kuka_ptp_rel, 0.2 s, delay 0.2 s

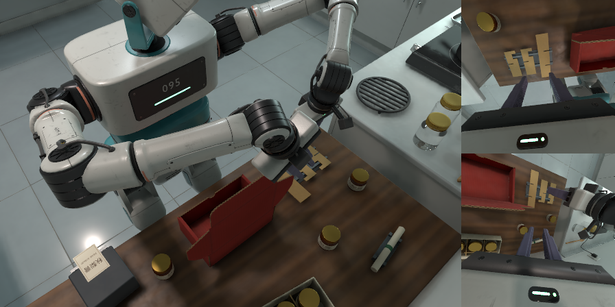R joints 111 10 -91 76 -58 70 -115, 472 119 308, 0 51 -86, 0 86 51, 25. L joints 129 55 -126 116 -62 87 51, 347 264 181, -20 0 -98, -1 -100 0, 59. Torso joints 348. Base. Camera 731 -290 928, -49 39 -78, 63 78 0

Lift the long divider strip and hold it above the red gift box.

R: PTP_REL {A1 -3.23, A2 1.03, A3 0.65, A4 1.01, A5 -0.47, A6 -4.86, A7 -1.44}
L: PTP_REL {A1 -8.10, A2 -1.67, A3 1.07, A4 0.64, A5 -3.66, A6 -2.92, A7 2.97}
SET_torso({t1 -0.9})
